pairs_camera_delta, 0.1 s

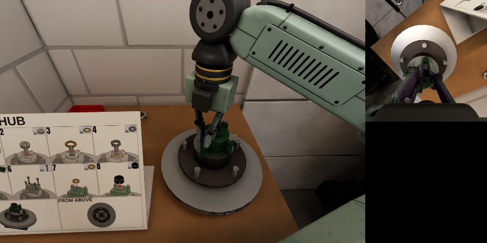R 53 31 399, 0 76 64, -86 -34 39, 12. Base. Camera 490, 0 -76 -65

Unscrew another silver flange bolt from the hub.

position x=+1 y=+0 z=+0 rotation rx=+0.0 ry=+12.3 rz=+10.3 grip=+15
